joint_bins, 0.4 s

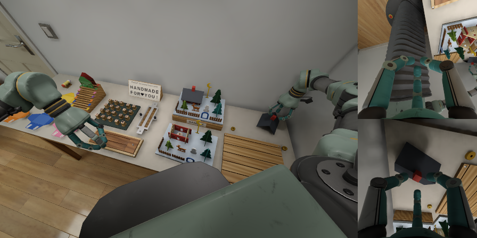R joints 67 75 -92 47 -100 81 3, 365 -723 86, 0 0 -100, -55 84 0, 44, tips 0 -30 146, 26 15 147, -26 15 147. L joints 77 45 -75 102 -102 114 -2, 398 157 244, -43 -36 -83, 86 -44 -25, 14, tips 0 15 147, 13 -7 146, -13 -7 147. Torso joints 457. Base. Head -20 52. Camera 96 -28 671, 58 -21 -79, -34 -94 0

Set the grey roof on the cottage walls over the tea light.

118 122 130 120 136 121 126 58 128 132 128 124 126 128 131 126 128 128 128 128 128 128 128 128 26 128 128 128 128 128 128 128 128 128 128 128 128 128 128 128
